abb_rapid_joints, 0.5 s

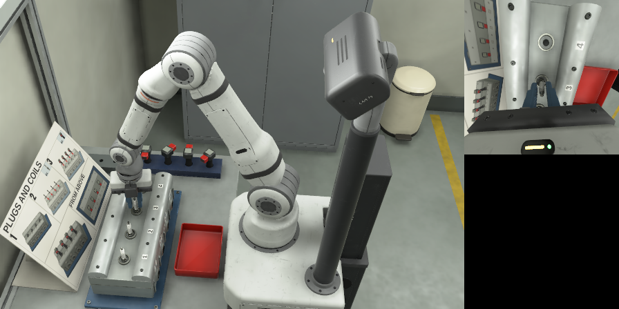R joints 13 26 129 1 24 -114, 450 -87 151, 0 0 -100, -98 -18 0, 17. Torso joints 605. Base. Camera 131 856 1341, 3 -70 -71, -100 -7 2
MoveAbsJ [12.7,26.5,129.2,0.5,24.2,-113.6], vmax, fine, tool0;
g_MoveTo 17.2;
Set_torso [604.7];
Set_base [0.0,0.0,0.0];

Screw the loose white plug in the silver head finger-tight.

MoveAbsJ [12.5,26.5,129.2,0.1,24.2,-143.9], vmax, fine, tool0;
g_MoveTo 0.3;
Set_base [0.1,0.0,0.0];
